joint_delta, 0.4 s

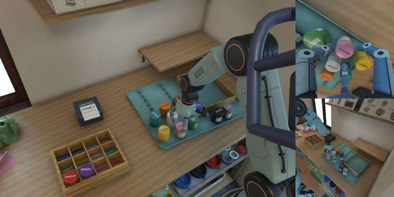R joints 19 30 114 4 31 -100, 421 -146 97, 0 0 -100, 21 98 1, 65, tips 0 -40 146, 35 20 147, -35 20 146. Torso joints 311. Base. Camera 15 490 974, 50 -50 -71, -66 -75 5

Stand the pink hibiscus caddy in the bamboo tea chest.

R499523498502480499490t500506500i495497500m504498500
